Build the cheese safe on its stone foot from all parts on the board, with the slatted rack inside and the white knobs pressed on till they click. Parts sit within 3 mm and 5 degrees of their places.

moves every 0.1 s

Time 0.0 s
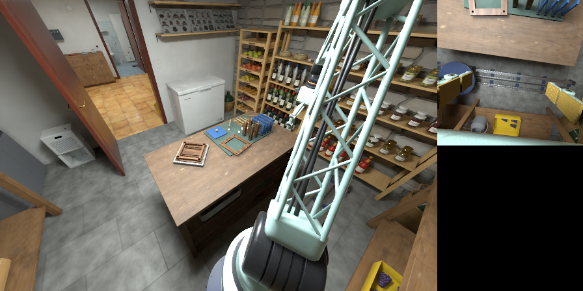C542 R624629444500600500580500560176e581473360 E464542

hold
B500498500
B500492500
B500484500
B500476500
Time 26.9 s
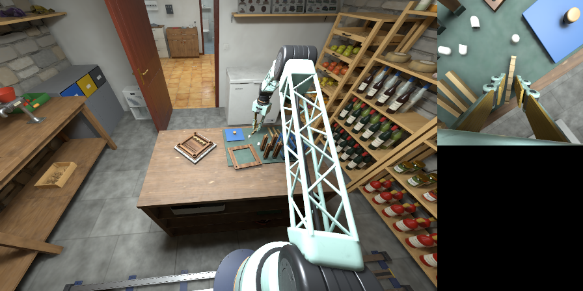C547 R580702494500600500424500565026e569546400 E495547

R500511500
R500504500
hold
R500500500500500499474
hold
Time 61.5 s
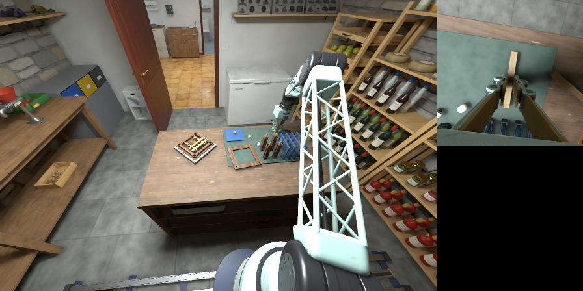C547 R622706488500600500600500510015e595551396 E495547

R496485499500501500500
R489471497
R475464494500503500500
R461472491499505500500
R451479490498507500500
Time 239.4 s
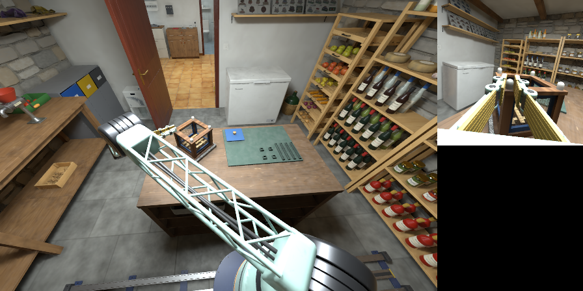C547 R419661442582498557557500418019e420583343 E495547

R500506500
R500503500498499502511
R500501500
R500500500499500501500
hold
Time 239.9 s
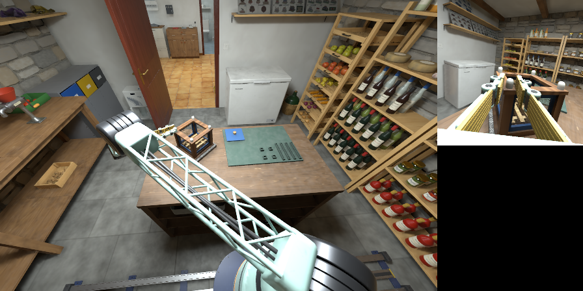C547 R419661441582499558558500418030e420581342 E495547

hold
R500499500
hold
hold
hold
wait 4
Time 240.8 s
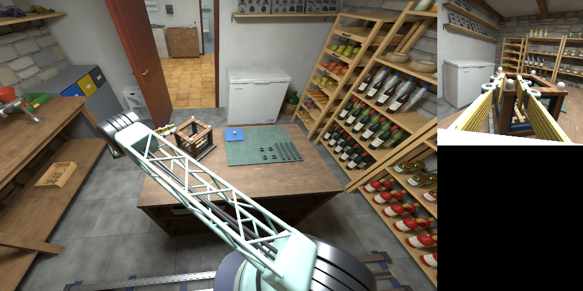C547 R419661442582500558558500418030e420581342 E495547

R500484500
R501468500500500500516
R506455502498500503500
R513455505496500505500
R524460508494501508500
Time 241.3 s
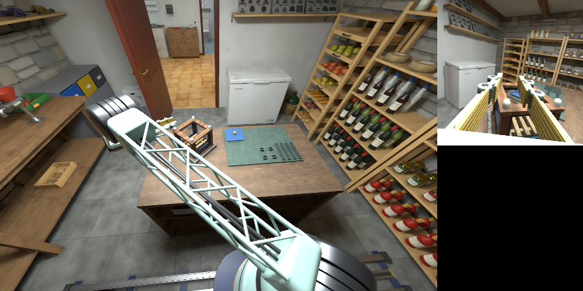C547 R422645443581503558559500419046e424563341 E495547

R533470511492501511500
R540481515491501514500
R546489516489502516500
R547497516488502517500
R546502516488501517500
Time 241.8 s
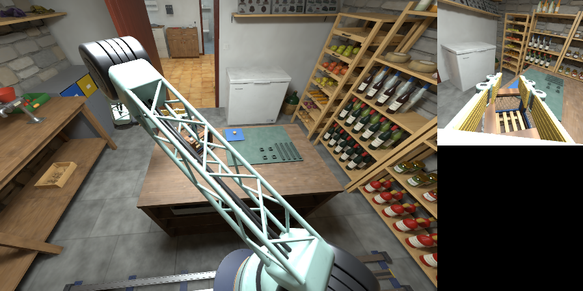C547 R441636449578528556558500419046e442529346 E495547

R546505515488501516500
R546507516488501516500
R546509516488501517500
R547511516488501517500
R547513516488500517500
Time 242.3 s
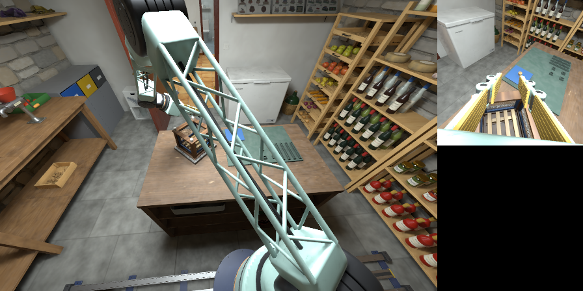C547 R468640459565561545558499418046e467508353 E495547

R546514516488500517500
R546514515488500517500
R546515516489500517500
R547519516489500517500
R546520516489500517500
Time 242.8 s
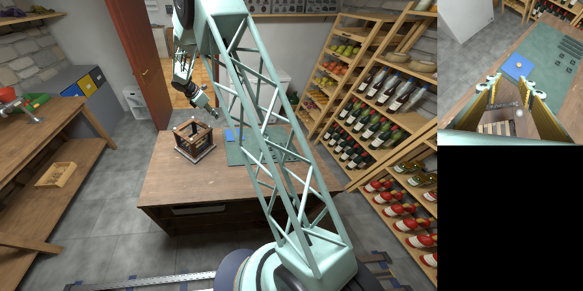C547 R493649467544585530558499418046e495499363 E495547

R546521516489500517500
R545524515489500516500
R544527515490499516500
R543530514491499515500
R541534513491500514500
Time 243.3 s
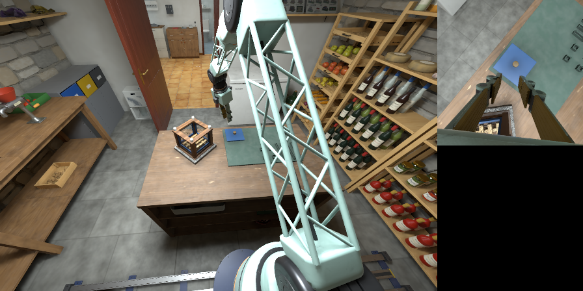C547 R516662476519597512558499419046e521505376 E495547

R536538512492500513500
R530543510493500511500
R524545507495500509500
R515542505497500506500
R508534502
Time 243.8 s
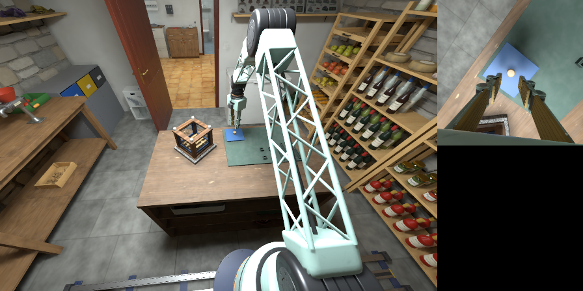C547 R531684481501600499558499419046e538524391 E495547

R503519500
R500507500
R500501500501500500500
hold
hold
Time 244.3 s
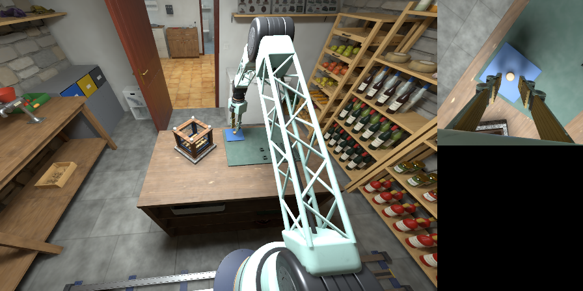C547 R532689481500600500558500419046e539527393 E495547

R499514500
R500527500
R500533500
R500524500
R500512500
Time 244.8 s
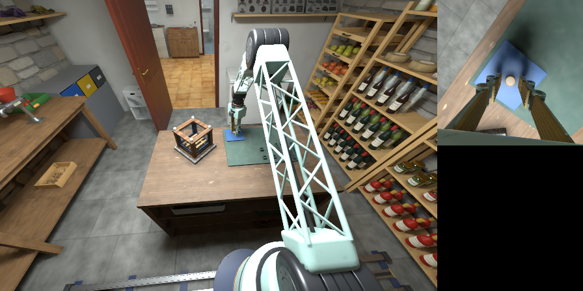C547 R532700481500600499558499419046e539535396 E495547

hold
R500500499
R500499499501500500460
R500500500500500500460
R500499500500500500460
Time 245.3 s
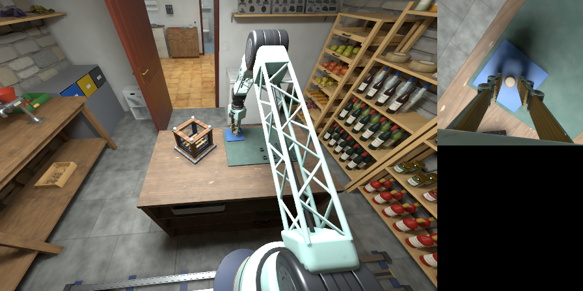C547 R532701481500600500558500419034e539535396 E495547

R500500501500500500466
hold
hold
hold
hold
R499485500
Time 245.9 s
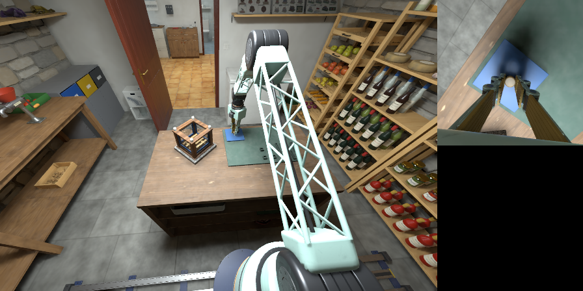C547 R532701481500600500558500419026e539535396 E495547

R499469499
R497453498500499500500
R495448498499498500500
R491446496498497500500
R488446495499497500500
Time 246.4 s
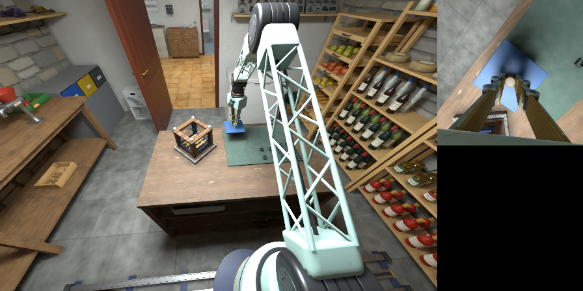C547 R530678480500600501560501420026e538519388 E495547

R484450493499496500500
R479451491499494500500
R474454489499493500500
R469457487499492500500
R466462486499490500500
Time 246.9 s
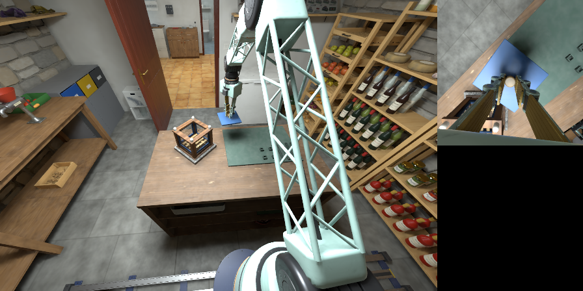C547 R518653475500600501569501427026e532503377 E495547

R462466484499489500500
R458471482499488500500
R456475482499488500500
R454479481499488500500
R453483480498487501500
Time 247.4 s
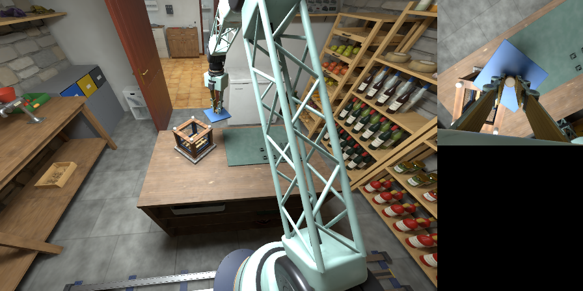C547 R496638465501600501583500444026e520493366 E495547

R452486479499486501500
R451489479499486501500
R451492479499487501500
R451496480499487501500
R452503480499486501500
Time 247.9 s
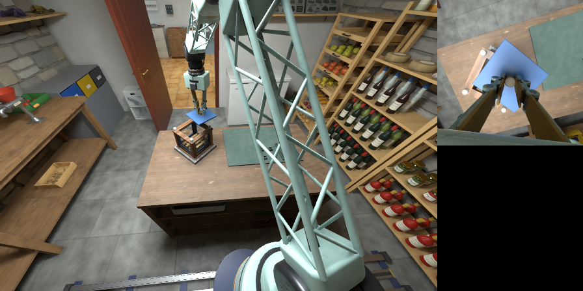C547 R470633454501600500594499467026e507489359 E495547

R454511481500487501500
R463527485500490501500
R474539489500493501500
R488539495
R497531498
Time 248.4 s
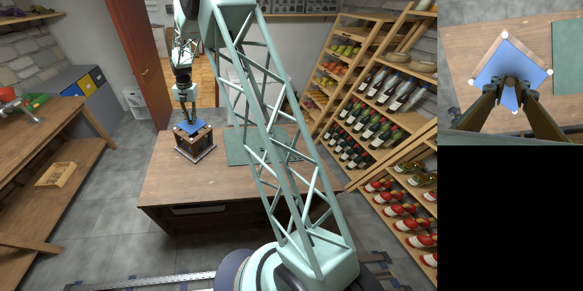C547 R453649447501600500598499483026e495496359 E495547

R501517500
R501505501500500501500
hold
hold
R500501500
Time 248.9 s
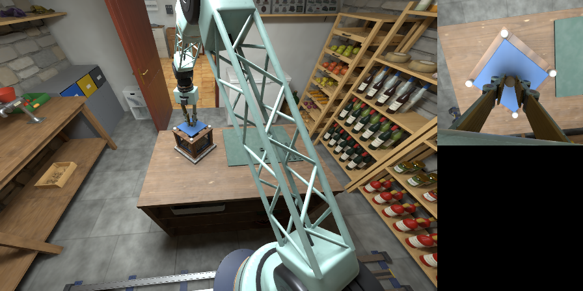C547 R453652447500600500598500483026e495497361 E495547

R500502500
R500504500
R500505500499500500500
R500505500
R500505500
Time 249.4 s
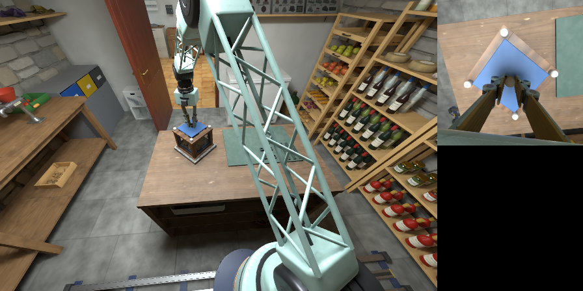C547 R453654447500600499598500483026e495499362 E495547

R500505500
R500504500
R500504500
R500504500
R500504500
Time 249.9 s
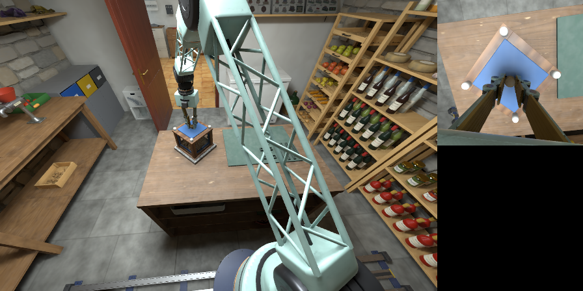C547 R453657447500600499598500483026e494500363 E495547

R500503500
hold
hold
R500500500
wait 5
R500500500500500500512
hold
hold
hold
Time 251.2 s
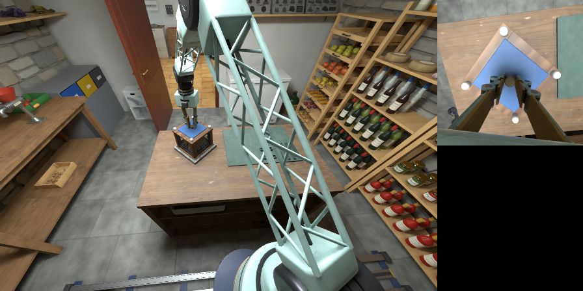C547 R453657447500600500598500483037e494500363 E495547

hold
hold
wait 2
R500487500
R500474499500500500532
R501461497
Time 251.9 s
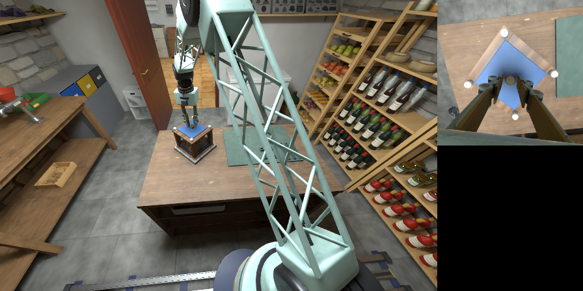C547 R453652447500600500598500483038e495498361 E495547

R503457494
R505455489
R508456483
R509459480
R510461479
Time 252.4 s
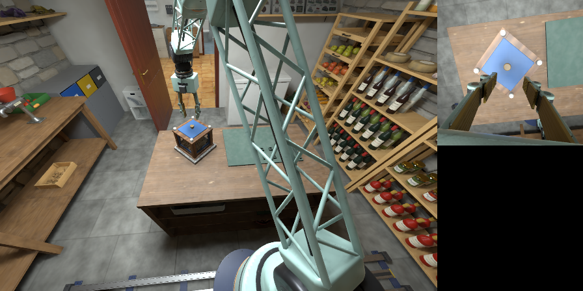C547 R455631441499600501598501483070e501483349 E495547

R509465480
R508472483
R505485490
hold
hold
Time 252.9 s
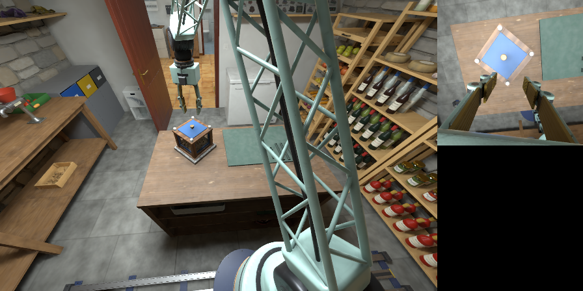C547 R459617433500600501598501483070e505474341 E495547

hold
hold
hold
hold
hold
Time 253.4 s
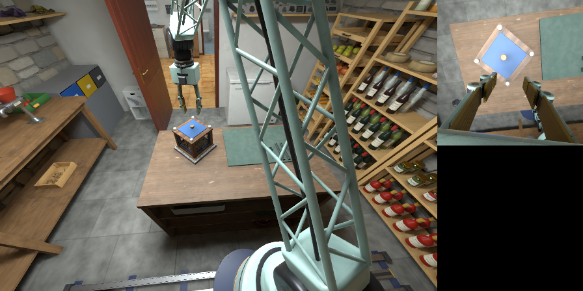C547 R459617433500600500598500483070e505475341 E495547

hold
hold
hold
hold
hold
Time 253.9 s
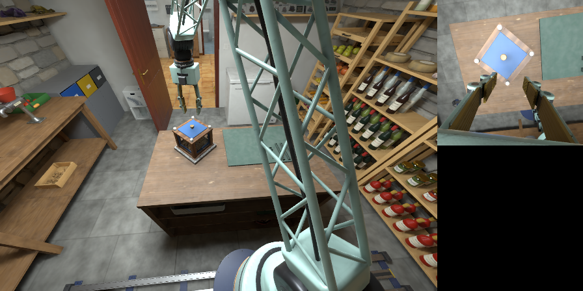C547 R459617433500600500598500483070e505475341 E495547

hold
hold
hold
hold
hold
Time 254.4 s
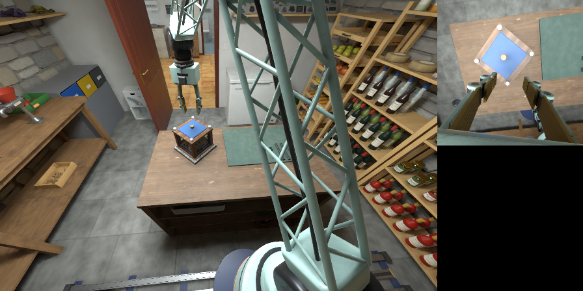C547 R459617433500600500598500483070e505475341 E495547

done
